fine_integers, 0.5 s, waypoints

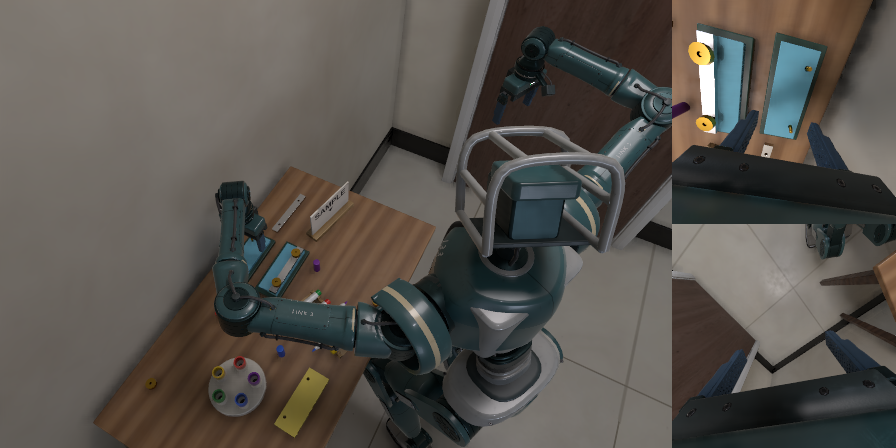R 367 -445 245, 0 0 -100, 0 100 0, 110. L 534 320 76, 1 -1 -100, 90 44 1, 69. Base. Camera -154 507 1158, 46 -31 -83, -58 -81 -2
36693,-44458,24458,3,31412,-11,11000,53450,32017,7607,16519,26585,15,6895,0,0,0

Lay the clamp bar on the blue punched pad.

36711,-44479,24430,7,31410,-5,11000,58664,18161,7740,17300,26136,-34,6895,5,13,3
